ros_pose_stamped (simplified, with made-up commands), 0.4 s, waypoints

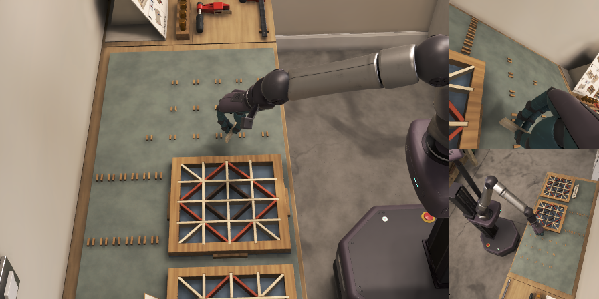R 626 -41 72, 0 -8 -100, 86 -51 4, 1, tips 15 38 124, 24 54 125, 7 55 125, -11 43 56, -22 41 51. Base. Camera 658 1020 1254, -1 -64 -77, -100 3 -2
pose: {position: {x: 0.6260, y: -0.0410, z: 0.0720}, orientation: {x: 0.870, y: 0.492, z: -0.020, w: 0.033}}
gripper: {position: 0.0010}
thumb: {thumb_x: 0.0152, thumb_y: 0.0382, thumb_z: 0.1235}
index: {index_x: 0.0240, index_y: 0.0540, index_z: 0.1252}
middle: {middle_x: 0.0068, middle_y: 0.0545, middle_z: 0.1250}
ring: {ring_x: -0.0105, ring_y: 0.0426, ring_z: 0.0557}
little: {little_x: -0.0220, little_y: 0.0415, little_z: 0.0507}
base: {forward: 0.0000, left: 0.0000, turn_left: 0.000}

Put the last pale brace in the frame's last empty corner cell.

pose: {position: {x: 0.5651, y: 0.0489, z: 0.0673}, orientation: {x: 0.917, y: 0.396, z: -0.039, w: 0.040}}
gripper: {position: 0.0000}
thumb: {thumb_x: 0.0169, thumb_y: 0.0529, thumb_z: 0.1179}
index: {index_x: 0.0221, index_y: 0.0461, index_z: 0.1222}
middle: {middle_x: 0.0063, middle_y: 0.0480, middle_z: 0.1215}
ring: {ring_x: -0.0108, ring_y: 0.0428, ring_z: 0.0554}
little: {little_x: -0.0213, little_y: 0.0408, little_z: 0.0513}
base: {forward: 0.0001, left: 0.0001, turn_left: 0.000}
